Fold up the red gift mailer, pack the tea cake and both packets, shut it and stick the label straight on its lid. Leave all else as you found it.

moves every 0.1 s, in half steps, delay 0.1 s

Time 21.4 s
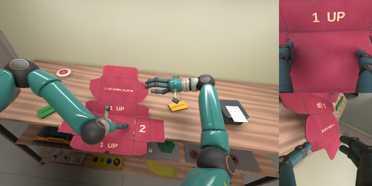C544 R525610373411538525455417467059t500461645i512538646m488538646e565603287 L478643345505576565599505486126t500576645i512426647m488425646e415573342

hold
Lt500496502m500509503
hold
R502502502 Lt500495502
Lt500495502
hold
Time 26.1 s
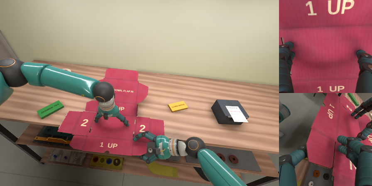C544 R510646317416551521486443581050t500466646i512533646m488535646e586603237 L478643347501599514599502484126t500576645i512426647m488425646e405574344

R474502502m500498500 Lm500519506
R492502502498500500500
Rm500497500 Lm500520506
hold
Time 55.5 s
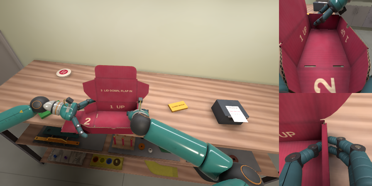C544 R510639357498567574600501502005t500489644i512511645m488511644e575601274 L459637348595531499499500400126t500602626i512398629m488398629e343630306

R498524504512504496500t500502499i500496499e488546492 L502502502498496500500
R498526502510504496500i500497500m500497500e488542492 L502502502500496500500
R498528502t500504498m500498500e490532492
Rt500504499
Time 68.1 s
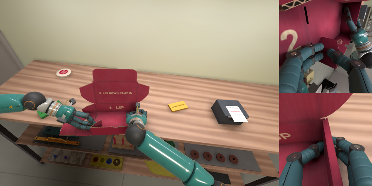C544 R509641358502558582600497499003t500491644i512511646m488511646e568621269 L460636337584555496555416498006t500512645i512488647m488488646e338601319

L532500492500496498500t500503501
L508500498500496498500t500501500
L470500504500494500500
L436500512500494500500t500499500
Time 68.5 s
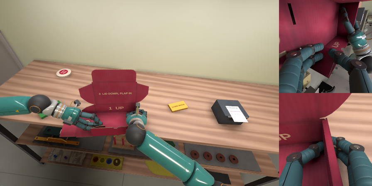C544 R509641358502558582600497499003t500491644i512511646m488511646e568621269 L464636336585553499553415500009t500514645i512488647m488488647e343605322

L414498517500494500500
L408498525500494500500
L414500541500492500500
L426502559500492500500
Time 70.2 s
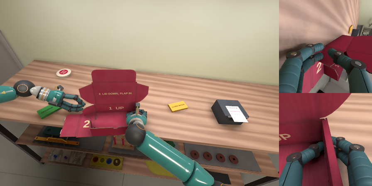C544 R509641358502558582600497499003t500491644i512511646m488511646e568621269 L439636363584553509553415506008t500513645i512488647m488488647e331599312

L536504470500496500500
L530502460500494500500
L530500456500494500500e504478510
L538500460498494500500e510486516
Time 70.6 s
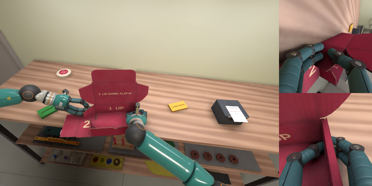C544 R509641358502558582600497499003t500491644i512510646m488511646e568621269 L447637357584553511553415507007t500512645i512488647m488488647e333598315

L546500472498494500500e520508520
L550500486500492500500t500502501
L552500502500492500500
L550498514500492500500t500503501
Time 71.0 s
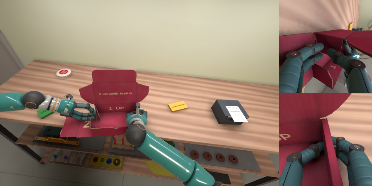C544 R510641358502558582600497499003t500491644i512511646m488511646e569622269 L456637351583553515552415510006t500512645i512488647m488488647e337599319

L542500518500494500500
L528500514500496500500
L496500500500500502500t500499500
L460496482500506502500t500499500
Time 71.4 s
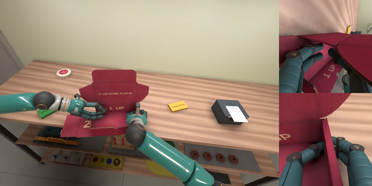C544 R510641358503558582600497499003t500491644i512511646m488511646e568622269 L465637354583553519552415512009t500514646i512488647m488488647e345606323

L426492471500512504500
L408490465500516506500t500504500i500496500m500496500
L406482459500518504500t500513500i500487500m500487500
Rt500524486m500475487 L414478453498516504500t500515500i500484500m500485500
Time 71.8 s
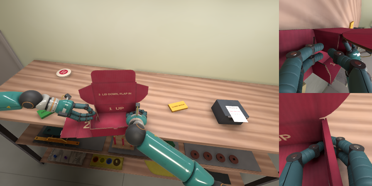C544 R509641358502558582600497499003t500491644i512511646m488511646e568622269 L451635348582556513555417508009t500514646i512488647m488487647e334594316

L436480458498514504500i500488500m500488500
L460484470500510502500
L480492484
hold
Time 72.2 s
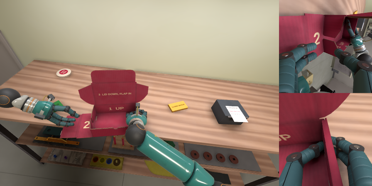C544 R509641358502558582600497499003t500491644i512510646m488511646e569622269 L437631340582557505557418503038t500528646i512473647m488473647e324579305

hold
hold
hold
L520486524500494500500
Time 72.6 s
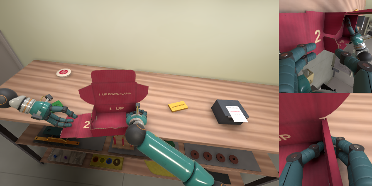C544 R509641358502558582600497499003t500491644i512511646m488511646e569622269 L436630339582557504557418503039t500529646i512472647m488472647e324578304

L536474546500488500500
L540472554498486502500
L534476556498486502500
L518484558500488500500
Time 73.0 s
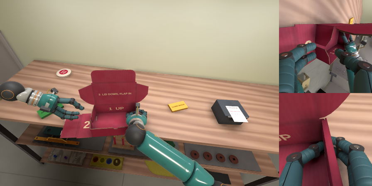C544 R509641358502558582600497499003t500491644i512510646m488511646e568622269 L443625348581558510557418508039t500529646i512472647m488472647e327582310

L500494558500490500500e514504516
L490502552500494500500
L490508546
L492512538
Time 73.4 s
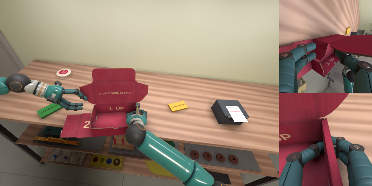C544 R510641358503558582600497499003t500491644i512511646m488511646e568622269 L443624360580558515557418511040t500529646i512472647m488472647e331584315

L494510526
L492504494500500500500
L486496462500502500500
L474492432500506500500t500499499
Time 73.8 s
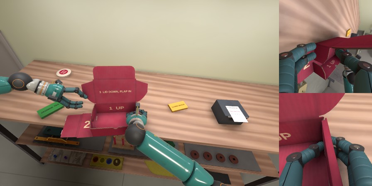C544 R510642358503558581600497498003t500491644i512511646m488511646e568622269 L441626362580558515557418511040t500530646i512472647m488472647e331586315

L465492418500508500500
L459496416500508500500
L458498428500506500500
L474500458
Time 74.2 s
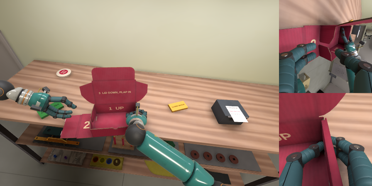C544 R509641358502558582600497499003t500491644i512510646m488511646e568622269 L433624344581558511557418508039t500529645i512472647m488472647e324574304

L492500486t500500501
hold
hold
hold
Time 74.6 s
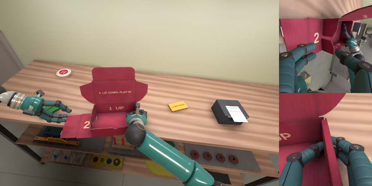C544 R509641358502558582600497499003t500491644i512510646m488511646e568622269 L431624341581558510557418507039t500529646i512472647m488472647e323566299

hold
L500512542500520500500
L499522584500540500500e522630562
L501528600500546500500
L509528596500546500500
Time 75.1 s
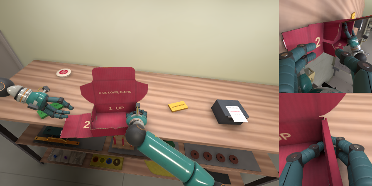C544 R509641358502558582600497499003t500491644i512510646m488511646e568622269 L430626349582557498557418499039t500529646i512472647m488472647e324580306

L521528588500546502500
L537526578500546502500
L560520556502542502500
L578514533500534502500
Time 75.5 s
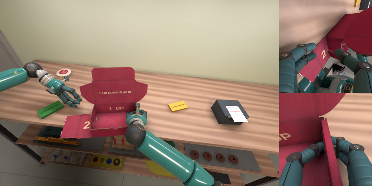C544 R509642358502558582600497499003t500491644i512510646m488511646e569622269 L434632367577557470553418480039t500529646i512472647m488472647e345600325

L586508517500520502500
L586506507
L576504495
L564502486
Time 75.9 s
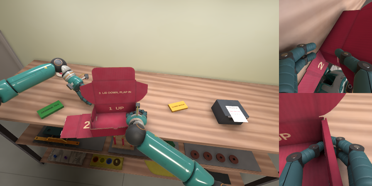C544 R509642358502558582600497499003t500491644i512510646m488511646e568622269 L452634372570557457549418471039t500529646i512472647m488472647e367604337

L546502482502500500500
L526502482
Rt500523487m500475486 L512500486
L506500490
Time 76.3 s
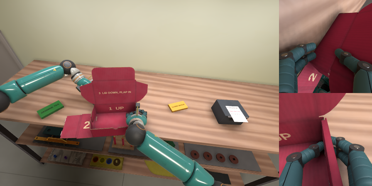C544 R509641358502558582600497499003t500491644i512510646m488511646e568622269 L462634368570558458549418470039t500529646i512472647m488472647e372605338

Lt500501500
L504502498t500502500
Lt500503500
hold
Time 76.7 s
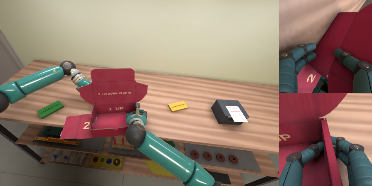C544 R509641358502558582600497500003t500491644i512510646m488511646e569622269 L463634367570558458550418471038t500527645i512472647m488472647e371605338

Lt500503500
L500500498t500503500
L500500496
L492496502
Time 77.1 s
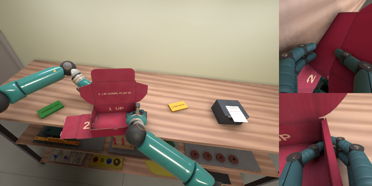C544 R509641358502557582600497500003t500491644i512510646m488511646e569622269 L463634367570558458550418471039t500528645i512472647m488472647e371605337

L478492510t500503501
L452488518
L428486518t500500501
L410490509500498500500t500498500
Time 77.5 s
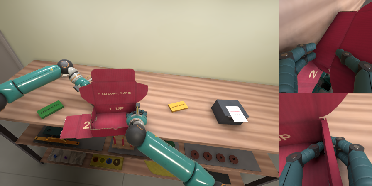C544 R509641358502558582600497499003t500491644i512510646m488511646e569622269 L458633368570558458550418471042t500531646i512472647m488472647e368604337

L406496499500494500500
L408496485498482500500e402482453
L414496473498470500500
L428494454500462500500
